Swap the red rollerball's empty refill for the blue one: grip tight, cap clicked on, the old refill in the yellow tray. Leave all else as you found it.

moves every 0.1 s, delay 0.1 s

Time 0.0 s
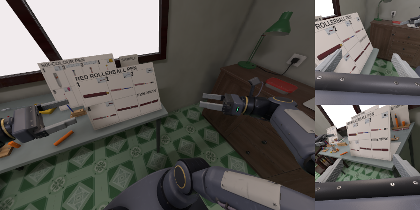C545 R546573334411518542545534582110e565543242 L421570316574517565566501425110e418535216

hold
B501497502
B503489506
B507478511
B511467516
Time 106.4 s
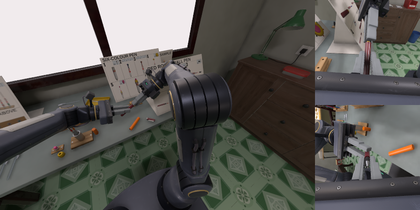C545 R471588342426557465540580545012e518532287 L465593339587527541543500409012e409541246

R500500499
hold
hold
R501499499503498501500
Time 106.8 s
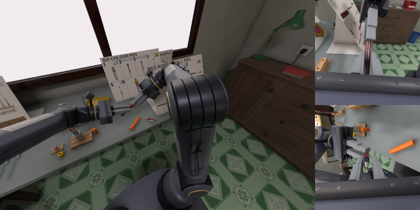C545 R471589342426558465543580541019e517532287 L465593339588526541542500409012e409541246

R501499499518486508500
R501499500535472517500
R501498501543466521500e521498505
R501498501545465521500
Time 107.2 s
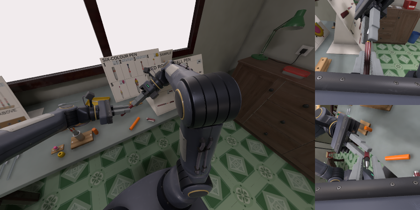C545 R471589342426557465515565575019e521532288 L465593339587526541542500409012e409541246

R500498499545466521500
R501498499545466521500
R501499500545466521500e516500504
R501499500545465521500
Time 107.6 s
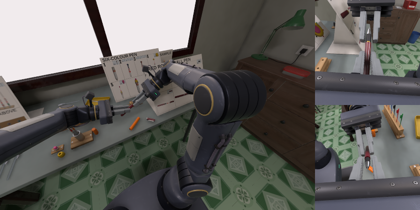C545 R471588342426557466459502591019e532531289 L465593339587526541542500409012e409541246

R500499499545465521500
R500499499545465521500
R501500499545466521500e509501503
R501499499545465521500
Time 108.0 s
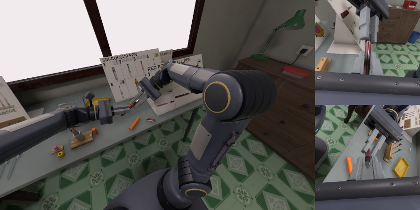C545 R471588342426557465433437540019e538532291 L465593339587526541542500409012e409541246

R500499499546465521500
R500499499545466521500
R500499499544466521500
R500500499545465521500
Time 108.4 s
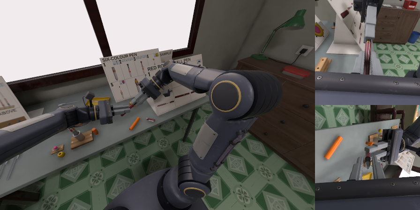C545 R471588342425557465458419458019e542532292 L465593339587526541542500409012e409541246

R500500499546465521500e502501501
R501499499545466521500
R500499499545466521500
R500499499545466521500
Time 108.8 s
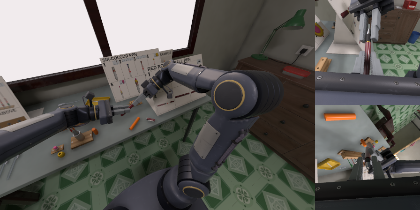C545 R471588342425557465515463408019e544533293 L465593339587526541542500409012e409541246

R500499499546465521500
R501499499542468520481
R501500499526481513500
R500500499510493505500
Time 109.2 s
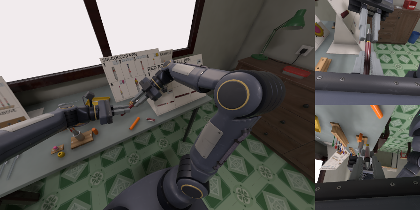C545 R471588342425556465558529424019e546533294 L465593339587526541542500409012e409541246

hold
R500499499
hold
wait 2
R500499499482514491500e495499499
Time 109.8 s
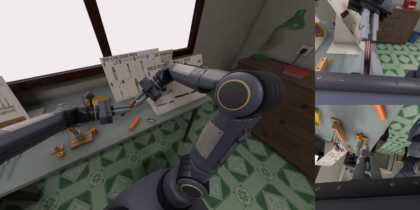C545 R471588342425556465559533426011e546533294 L465593339588526541542500409012e409541246

R500499499463528483500
R500499499456533480500
R500500499456533480500
R500499499455534479500
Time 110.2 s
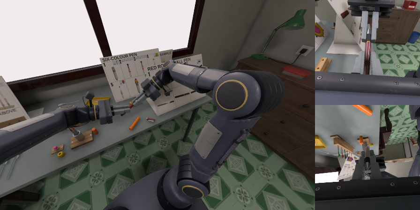C545 R471588342425557465533486407011e545533293 L465593339587526541542500409012e409541246

R500499499455534479500e492498498
R500499499455534479500
R500499499455535479500
R500500500455534479500
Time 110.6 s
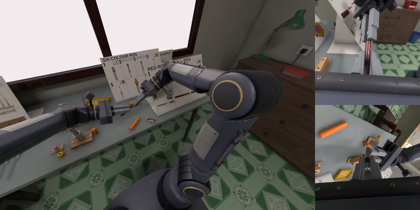C545 R471588342425557465476428435011e542532293 L465593339587526541543500410012e409541246

R501500500455534480500e490499498
R500500500455534479500
R500499499454535479500
R500499500455535479500e489498497
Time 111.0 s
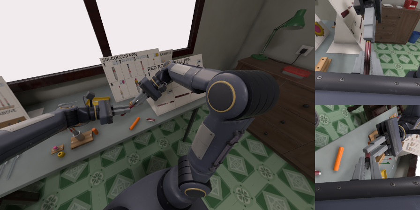C545 R471588342425557465436424512011e539532292 L465593339587527541543500410012e409541246

R501500500456534479500
R501500500456534479500
R501500500456534479500e483500496
R501500499455534479500
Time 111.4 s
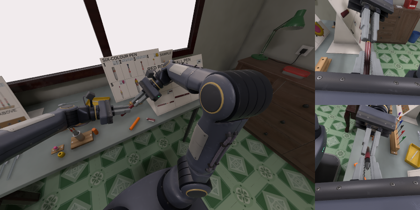C545 R471588342426557465445478580011e535531290 L465594339587527541543500409012e409541246

R500500499455535479500
R500500499454535479500e477500496
R501500499455534479500
R500500499454535478500
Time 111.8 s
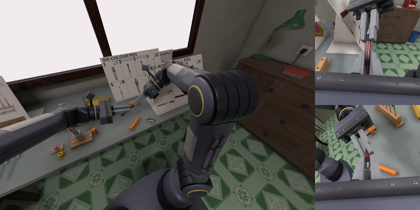C545 R471588342425556465494547588011e527531289 L465593339587527541542500409012e409541246

R501500499459531481514e477503497
R501500499474520488508
R500500499490507495500
hold
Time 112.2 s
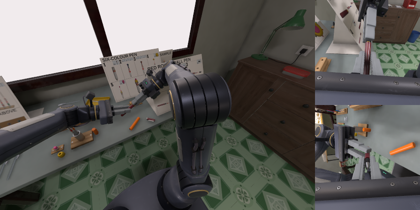C545 R471588342425556465541581542011e518532287 L465593339587527540542500409012e409541246

R500499499503498501500
R501499499519486509500
R501499499536473517500
R501499499544467521500e522498503
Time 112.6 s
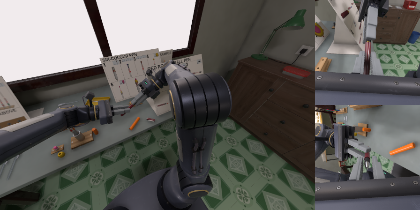C545 R471588342425557465535578552019e519532288 L465593339587526541542500409012e409541246

R500499499546466521500
R500500499546465521500
R501499499545466521500
R501499500546466522500e517500504
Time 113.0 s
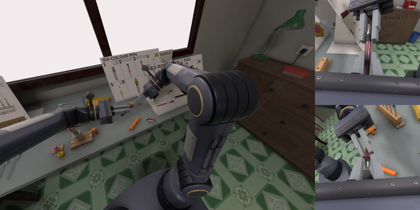C545 R471588342425557465478529593019e529531289 L465593339587526541542500409012e409541246

R500499499546466521500
R500500499545466520500
R501499499545466521500
R501499499545466521500e508501503
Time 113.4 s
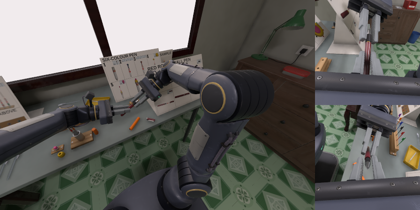C545 R471588342425557465437458565019e537532291 L465593339587526541542500409012e409541246

R500499499545466521500
R499500499546466521500
R500499499546466521500
R501499499546465521500
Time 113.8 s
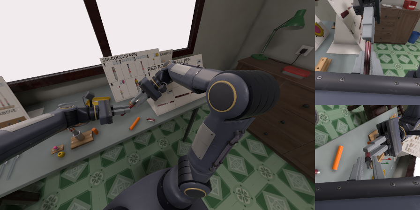C545 R471588342425556465444418489019e541532292 L465593339587526541542500409012e409541246

R501500499545466520500
R500499499545466521500e501500501
R500499499544466521500
R500499499546465521500
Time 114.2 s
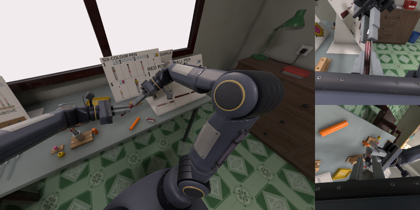C545 R471588342425556465492440420019e543533293 L465593339587526541542500409012e409541246

R501499499546466521500
R501499499546466521500
R500500499543468520481
R500500499526480512500
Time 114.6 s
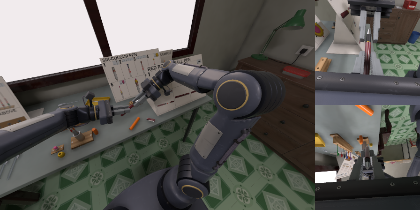C545 R471588342425557465547508412019e545533294 L465593339587526541542500409012e409541246

R500499499510492505500
R500499499502499501500
hold
hold
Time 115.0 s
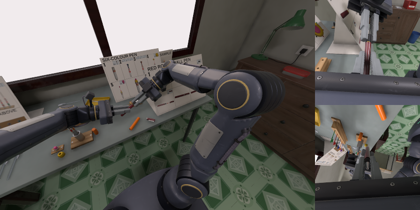C545 R471588342425556465559533427011e546533294 L465593339587526541542500409012e409541246

hold
hold
R500499499482514491500
R500499499463528483500e494499499
R500500499456533480500
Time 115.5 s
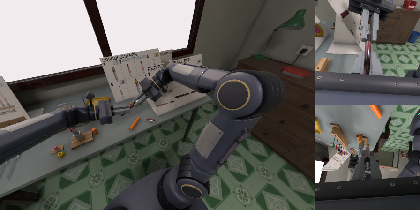C545 R471588342425557465550514415011e546533294 L465593339588526541542500409012e409541246

R500500499454534479500
R500499499455534479500
R500499499454535478500
R500499499454535479500e492499498
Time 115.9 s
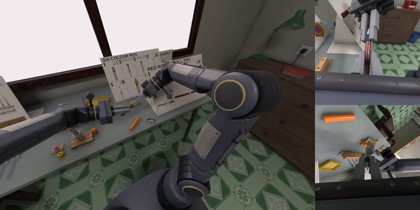C545 R471588342425557465498445416011e544533293 L465593339587526541543500409012e409541246

R500500499455534479500
R500500499455534479500
R500500500454535479500
R500500499454535479500e489498498
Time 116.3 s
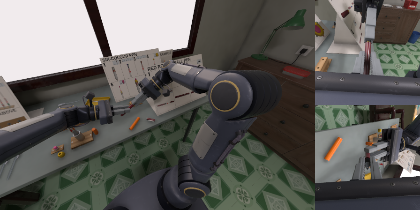C545 R471588342425556465447418481011e542532292 L465593339587527541543500410012e409541246

R500499499455534479500
R500499499455534479500
R500500500455534479500e487499497
R501500500455534479500
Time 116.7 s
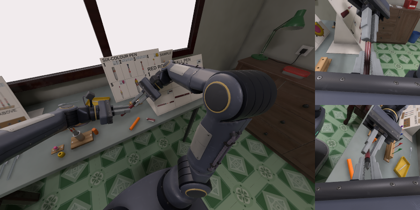C545 R471588342425556465436453560011e538532291 L465593339587527541543500410012e409541246

R500500499456534479500e483499496
R500500499455535479500
R500500499455534479500
R501500499455534479500e478501497
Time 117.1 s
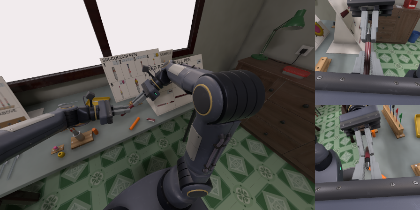C545 R471588342425557465473522594011e531531289 L465593339587527541542500409012e409541246

R501500499455535479500
R500500499456534479500
R500500499458532481514e475503498
R500500499474520488508
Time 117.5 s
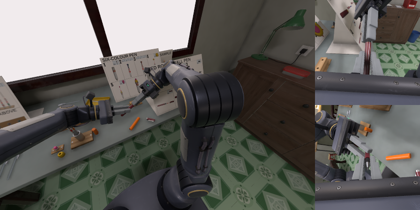C545 R471588342425557465531576558011e522532288 L465593339587527541542500409012e409541246

hold
hold
R501500499500500500500
hold
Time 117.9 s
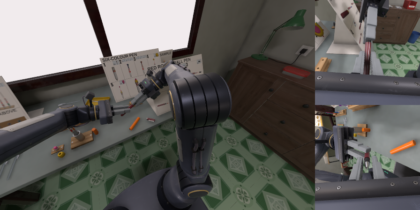C545 R471588342425557465543581541019e518532287 L465593339587526541542500409012e409541246

R500499499503498502500
R500499499519486509500
R501499499536473516500
R501499499544466520500e521498504
